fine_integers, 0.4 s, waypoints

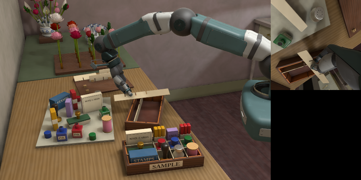R 583 -53 83, -71 54 -45, 8 -57 -82, 0, tips 15 40 124, 17 53 125, 7 45 63. Base. Camera 270 1002 637, 24 -87 -44, -97 -25 -2
58303,-5332,8283,-20716,-5353,8227,0,1534,4005,12416,1707,5320,12486,664,4474,6288,0,0,0

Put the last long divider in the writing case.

57068,-5742,8658,-21840,-1664,7986,0,1714,4993,12092,1811,4557,12208,663,4480,6284,-2,0,0
